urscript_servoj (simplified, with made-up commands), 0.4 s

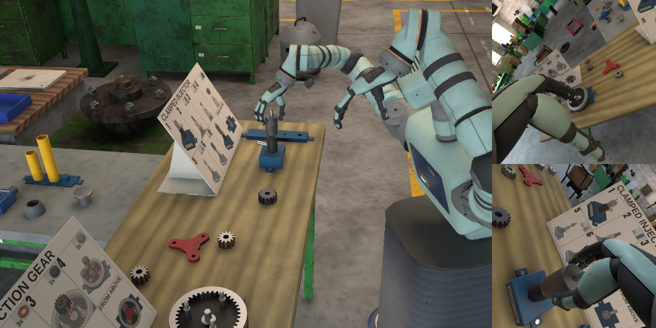R joints 74 104 -27 116 123 -88 57, 514 -328 156, 0 1 -100, 98 17 1, 47, tips 13 10 104, 18 69 106, 3 69 105. L joints 161 73 -74 94 163 -142 114, 424 171 393, 0 0 -100, -100 0 0, 81, tips 13 10 103, 18 -89 104, 3 -90 105. Torso joints 103. Base. Camera 780 1052 880, -11 -84 -53, -99 16 -5
right: servoj([1.2971, 1.8208, -0.4676, 2.0231, 2.1427, -1.5369, 0.9994])
right: rq_move(108)
right: set_thumb([0.013, 0.010, 0.104])
right: set_index([0.018, 0.069, 0.106])
right: set_middle([0.003, 0.069, 0.105])
left: servoj([2.8049, 1.2764, -1.2894, 1.6416, 2.8468, -2.4755, 1.9951])
left: rq_move(0)
left: set_thumb([0.013, 0.010, 0.103])
left: set_index([0.018, -0.089, 0.104])
left: set_middle([0.003, -0.090, 0.105])
set_torso([0.103])
set_base([0.000, 0.000, 0.0000])

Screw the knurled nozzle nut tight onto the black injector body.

right: servoj([1.3021, 1.8201, -0.4688, 2.0237, 2.1418, -1.5471, 1.0176])
right: rq_move(136)
right: set_thumb([0.013, 0.015, 0.104])
right: set_index([0.018, 0.064, 0.106])
right: set_middle([0.003, 0.064, 0.105])
set_base([0.000, 0.000, 0.0003])
